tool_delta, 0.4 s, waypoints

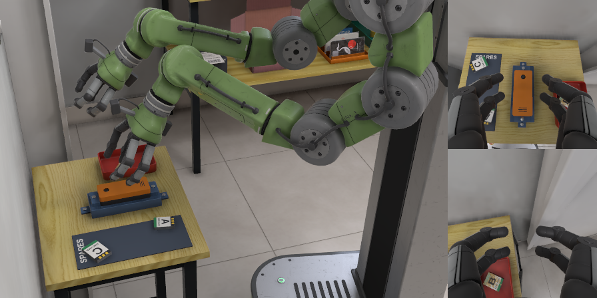R -320 767 1294, -70 71 -9, -13 0 99, 40, tips 18 -28 131, 18 28 130, -18 28 130, -18 -28 130. L -209 800 1093, -53 83 -17, -30 0 95, 64, tips 18 40 146, 18 -40 146, -18 -39 146, -18 40 146. Base. Camera 1552, 1 57 82, 100 -1 0

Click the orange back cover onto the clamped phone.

R500500500500500500501t500500500i500500500m500501500r500499500 L509501490499521501500t500500500i500500500m500500500r500500500 B500500500
